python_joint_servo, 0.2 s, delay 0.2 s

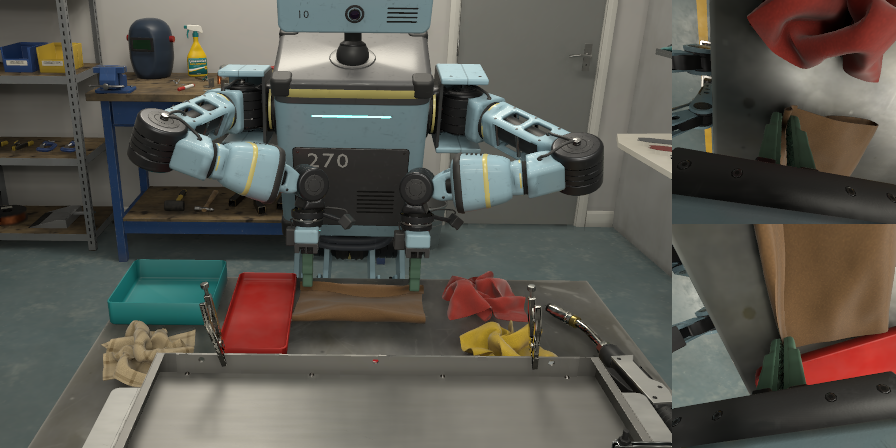R joints 114 24 -115 134 -114 75 24, 313 -84 27, 14 0 -99, 99 1 14, 3. L joints 105 39 -107 138 -117 82 13, 319 139 26, 13 0 -99, 99 0 13, 8. Torso joints 445. Base. Camera 1607 13 659, -93 -3 -36, -3 100 1
right.servo_j([1.990, 0.420, -2.005, 2.344, -1.990, 1.308, 0.426])
right.gripper.move(0.003)
left.servo_j([1.826, 0.682, -1.864, 2.408, -2.049, 1.429, 0.219])
left.gripper.move(0.008)
torso.move(0.445)
base.move(0.000, 0.000, 0.000)

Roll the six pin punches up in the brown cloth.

right.servo_j([1.989, 0.417, -2.004, 2.346, -1.991, 1.311, 0.431])
right.gripper.move(0.008)
left.servo_j([1.825, 0.680, -1.864, 2.410, -2.048, 1.432, 0.224])
left.gripper.move(0.007)
